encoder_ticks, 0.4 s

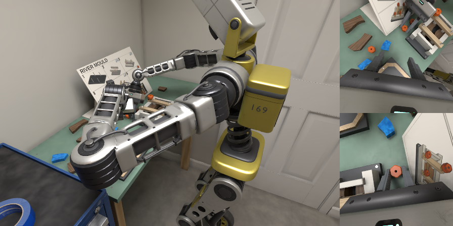R joints 72 20 -90 65 -74 58 -59, 520 -1 18, -4 54 -84, 100 8 0, 30. L joints 72 66 -79 126 -105 54 10, 427 156 135, 38 -45 -81, -77 -64 0, 65. Torso joints 452. Base. Camera -71 671 614, 39 -74 -55, -88 -48 2
2872,2274,1022,2792,1201,2704,1382,30,2869,2802,1150,3478,854,2665,2166,65,452,0,0,2048

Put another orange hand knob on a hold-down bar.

2910,2294,1031,2838,1206,2730,1421,0,2869,2802,1150,3478,854,2665,2166,65,452,0,0,2048
